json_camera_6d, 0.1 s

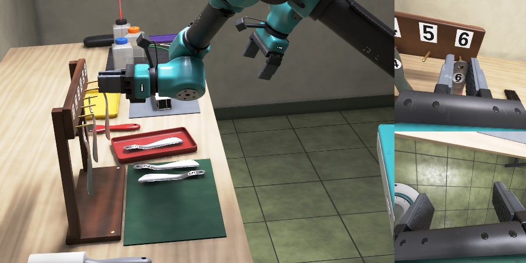R 164 -185 1792, -40 76 52, -33 -65 69, 94. L -211 -112 1485, -100 3 -6, -7 -39 92, 22. Camera 1512, -6 -92 -40
{"right": {"position": [0.164, -0.185, 1.792], "rotation": [-0.853, -0.106, -0.511, -0.332, -0.647, 0.687], "gripper": 0.094}, "left": {"position": [-0.211, -0.112, 1.485], "rotation": [-0.001, -0.922, -0.388, -0.070, -0.387, 0.920], "gripper": 0.022}}

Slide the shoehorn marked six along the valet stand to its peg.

{"right": {"position": [0.164, -0.185, 1.792], "rotation": [-0.853, -0.106, -0.511, -0.331, -0.647, 0.687], "gripper": 0.094}, "left": {"position": [-0.221, -0.110, 1.486], "rotation": [-0.002, -0.921, -0.389, -0.069, -0.388, 0.919], "gripper": 0.001}}
